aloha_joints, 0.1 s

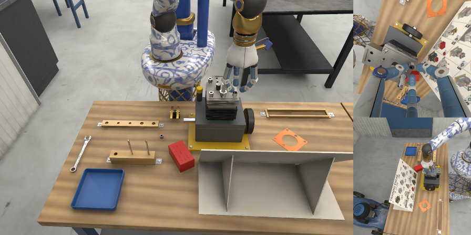R joints -46 25 -2 87 1 67 32, 407 348 996, 0 1 -100, 98 20 0, 20, tips 0 -18 147, 15 9 146, -15 9 146. Torso joints 488. Base. Camera 1024 341 1450, -68 -22 -70, -26 96 -4
[-0.805, 0.443, -0.029, 1.517, 0.018, 1.178, 0.567, 0.14, 0.000, -0.018, 0.147, 0.015, 0.009, 0.146, -0.015, 0.009, 0.146, 0.488, 0.000, 0.000, 0.000]

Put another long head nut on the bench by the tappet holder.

[-0.802, 0.454, -0.027, 1.536, 0.017, 1.148, 0.557, 0.14, 0.000, -0.018, 0.146, 0.016, 0.009, 0.146, -0.016, 0.009, 0.146, 0.488, 0.000, 0.000, 0.000]
